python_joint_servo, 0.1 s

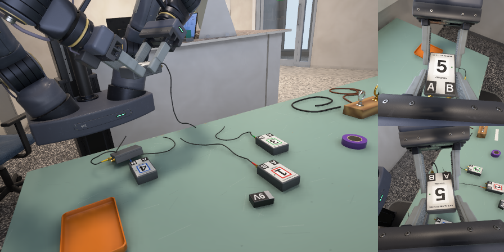R joints -6 38 7 79 26 70 81, 505 1 278, -16 73 -66, 98 21 0, 54. L joints 0 24 10 98 29 48 92, 496 41 280, 16 -73 -67, -98 -22 0, 54. Torso joints 502. Camera 1022 -207 362, -76 52 -40, 59 80 -9
right.servo_j([-0.107, 0.656, 0.126, 1.372, 0.457, 1.218, 1.418])
right.gripper.move(0.054)
left.servo_j([0.003, 0.414, 0.177, 1.705, 0.500, 0.844, 1.604])
left.gripper.move(0.054)
torso.move(0.502)

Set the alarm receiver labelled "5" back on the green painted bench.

right.gripper.move(0.072)
left.servo_j([0.003, 0.414, 0.178, 1.705, 0.500, 0.844, 1.604])
left.gripper.move(0.045)
